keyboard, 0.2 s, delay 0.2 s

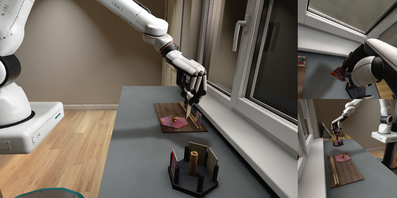R 164 223 666, 5 100 -1, 90 -5 -43, 0, tips 21 56 176, 33 76 178, 8 76 178, -14 60 80, -31 59 72. Base. Camera 1145, 1 32 95, 100 -2 0

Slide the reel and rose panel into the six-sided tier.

> a14 f1 s39 e8
